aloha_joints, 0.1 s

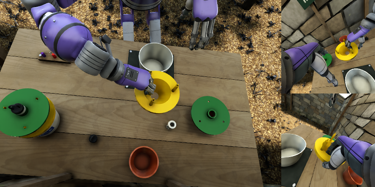R joints 121 56 -81 92 -59 62 146, 544 -152 197, -5 21 -98, 40 90 17, 33, tips 16 21 124, 20 70 126, 4 69 125, -12 73 121. L joints 152 24 -80 109 87 -99 84, 454 -1 352, 0 0 -100, -100 0 0, 96, tips 15 12 123, 21 -106 124, 4 -106 125, -13 -107 122. Torso joints 357. Base. Camera 781 -251 751, -34 15 -93, 19 98 9
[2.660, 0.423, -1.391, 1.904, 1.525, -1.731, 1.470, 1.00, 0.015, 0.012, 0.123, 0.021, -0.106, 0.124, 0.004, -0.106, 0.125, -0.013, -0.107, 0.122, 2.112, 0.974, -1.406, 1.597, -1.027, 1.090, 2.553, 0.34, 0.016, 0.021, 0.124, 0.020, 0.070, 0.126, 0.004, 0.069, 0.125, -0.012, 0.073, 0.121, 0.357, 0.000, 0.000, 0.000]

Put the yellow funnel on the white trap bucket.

[2.661, 0.422, -1.391, 1.904, 1.525, -1.731, 1.470, 1.00, 0.015, 0.012, 0.123, 0.021, -0.106, 0.124, 0.004, -0.106, 0.125, -0.013, -0.107, 0.122, 2.087, 1.013, -1.377, 1.717, -0.965, 1.149, 2.478, 0.18, 0.016, 0.041, 0.119, 0.021, 0.057, 0.122, 0.004, 0.063, 0.123, -0.012, 0.071, 0.121, 0.357, 0.000, 0.000, 0.000]
